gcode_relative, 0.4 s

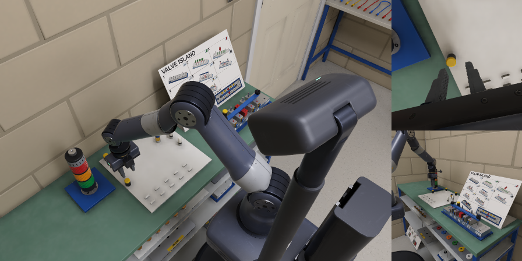R 517 213 891, 0 -1 -100, -5 -100 1, 32. Base. Camera -132 506 1904, 46 -46 -76, -71 -71 0

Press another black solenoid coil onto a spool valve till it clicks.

G91 G1 X0.9 Y11.2 Z-24.9
